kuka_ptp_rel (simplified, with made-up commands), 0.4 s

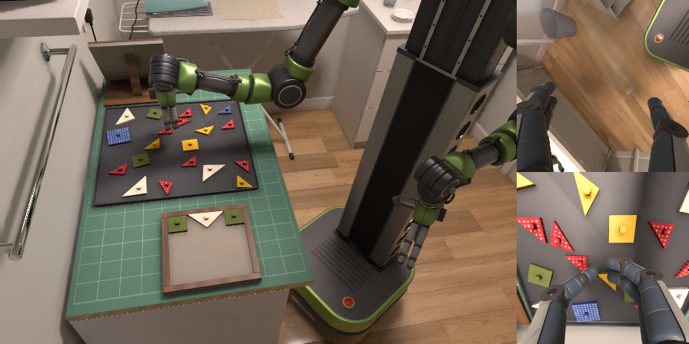R joints 28 16 93 -40 -101 -107, 473 -505 80, 0 1 -100, 38 93 1, 10, tips 0 -14 145, 12 13 147, -12 13 146. L joints -10 -43 135 0 -109 28, 213 240 21, 37 24 -90, -89 -20 -41, 126, tips 0 75 145, 12 -74 147, -12 -74 147. Torso joints 658. Base. Camera 895 369 870, -47 -50 -73, -76 64 5

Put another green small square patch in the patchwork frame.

R: PTP_REL {A1 8.72, A2 8.19, A3 -15.77, A4 0.67, A5 6.61, A6 3.88}
R: GRIP(10.0)
L: PTP_REL {A1 0.08, A2 -0.02, A3 0.00, A4 -0.01, A5 0.02, A6 -0.08}
